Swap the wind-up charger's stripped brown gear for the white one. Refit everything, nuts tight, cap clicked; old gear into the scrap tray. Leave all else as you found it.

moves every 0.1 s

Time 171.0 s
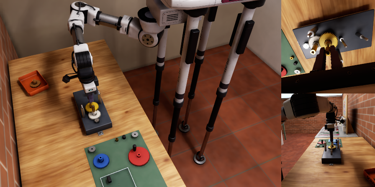C546 R444721455500600500462500592013e428661543

R500506500
R500506500
R500506500
R500506500
R500506500
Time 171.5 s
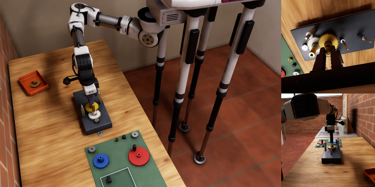C546 R444725455500600500462500592013e427663543

R500505500
R500503500
hold
hold
R500501500500500500512
hold
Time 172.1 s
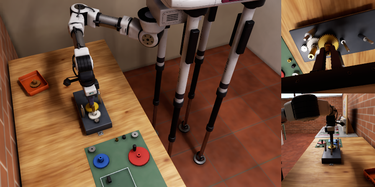C546 R444726455500600500462500592013e427664543

hold
hold
hold
hold
R500492500
R500480500
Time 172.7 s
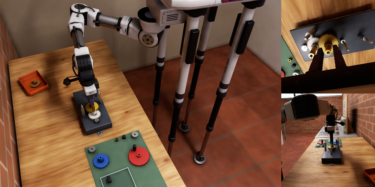C546 R444725455500600500462500592025e427663543

R501471494500500500503
R504468482e499483481
R508477467e497484464
R511493455e496491451
R514507449500500499500e496502445
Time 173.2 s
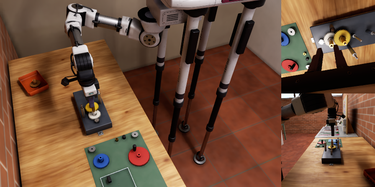C546 R448714440500600500462500592028e426657530

R514514447e499505443
R513516447
R513517448
R513518448
R513518448e512510448
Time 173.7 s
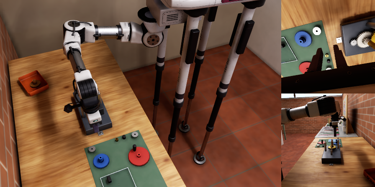C546 R454721415500600501462500592028e428661501

R513519448e515509450
R513519449e518510451
R511521458
R507523472
R503519485
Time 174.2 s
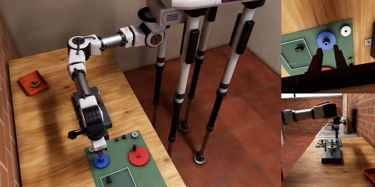C546 R460733392500600500462500592028e436667479

hold
hold
hold
R500500500
R500506500
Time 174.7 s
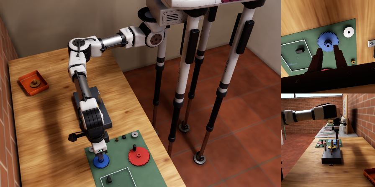C546 R460734391500600500462500592028e436669478

R500515500
R500520500
R500519500
R500513500
R500506500
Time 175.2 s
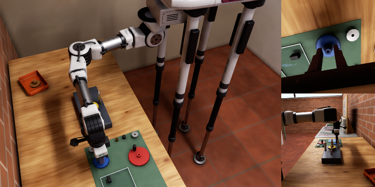C546 R460742391500600500462500592028e436673477

hold
hold
R500499500500500500472
hold
hold
hold
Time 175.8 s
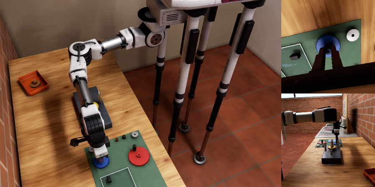C546 R460742391500600500462500592015e436674477

hold
hold
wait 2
R499486506e497490506
R496473513e494481513
R491466527e488477527
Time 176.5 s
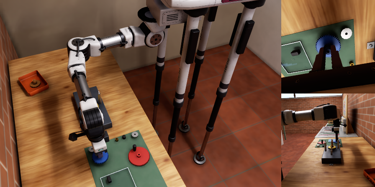C546 R459735395500600500462500592015e435670480

R489469540
R487469547
R487470548
R487470548e490481547
R487471548e493480549
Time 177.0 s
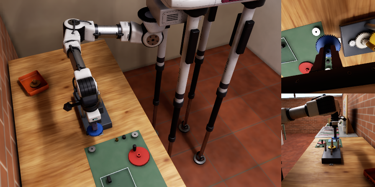C546 R452719419500600499462501592015e428661503

R486472549
R486473549
R486478551
R486484553e503494557
R485491555e507496557
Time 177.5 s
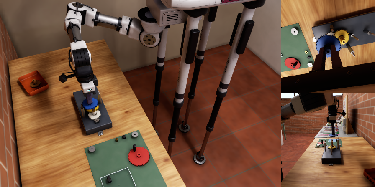C546 R445708445500600499462501592015e427655530

R485497554e509502557
R486505548e510508551
R488511540
R493514524
R498514509
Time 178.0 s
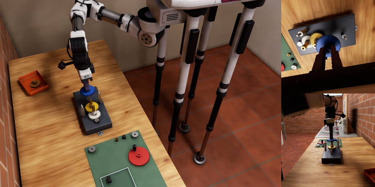C546 R440712465501600500462501592015e431659554

R500509501
hold
hold
hold
R500500499
R499501499500500501500
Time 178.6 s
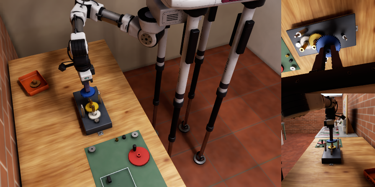C546 R440714464500600500462500592015e431660554

R499503500
R500505500
R500505500
R500505500
R500506500
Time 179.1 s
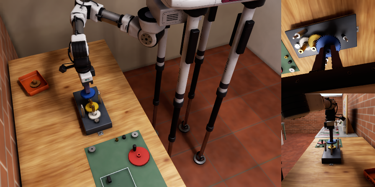C546 R440716464500600500462500592015e431661554

R500506500
R500506500
R500505500
R500505500
R500505500
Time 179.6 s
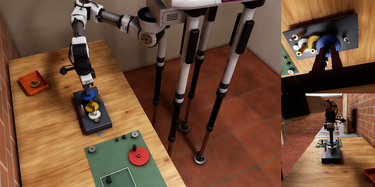C546 R440719464500600500462500592015e431662554

R500506500
R500506500
R500506499
R500505499
R500505500e500501500
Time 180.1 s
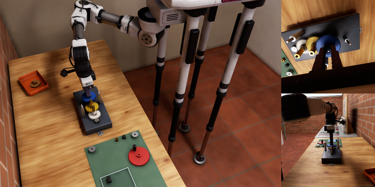C546 R440722464500600500462500592015e430664554

R500506500e500501501
R500506500e500501500
R500506500e500501500
R500505500
R500505500
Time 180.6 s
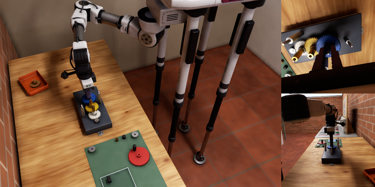C546 R440725465500600500462500592015e430665554

R500506499
R500506500
R500504500
R500502500
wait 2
R500500500
hold
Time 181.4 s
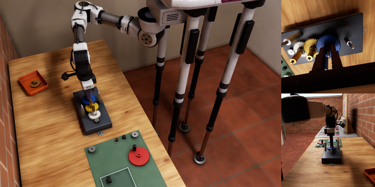C546 R440727465500600500462500592015e430666554

hold
hold
R500500500500500500512
hold
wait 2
R500495500
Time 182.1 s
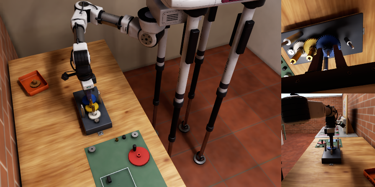C546 R440727465500600500462500592027e430666554

R500481500
R502469497
R508466489
R516473478500500499497e495482475
R524488468
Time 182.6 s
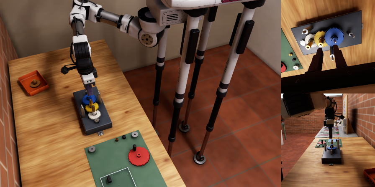C546 R444713458500600500462500592027e430659549

R530501461
R531509458
R530512458
R530515459e497501449
R530518461e500502450
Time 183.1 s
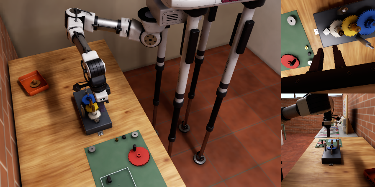C546 R460719437500600501462500592024e426658523

R529521462e502506452
R528524463
R527525463
R524525469
R516524479
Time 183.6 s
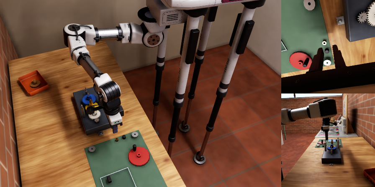C546 R474731419500600501462499592024e428664498

R508520489
R503511496e501502496
Re500498500
hold
hold
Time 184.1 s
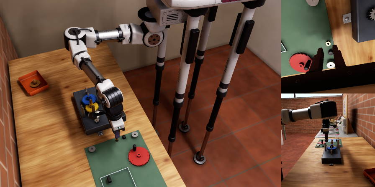C546 R475735417500600500462500592024e429666494

R500515500
R500528500
R501530500
R500522500
R500512500
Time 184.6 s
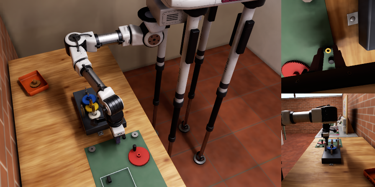C546 R475747417500600500462500592024e429672493

R500504500
hold
R500500500500500500476
R500500500
hold
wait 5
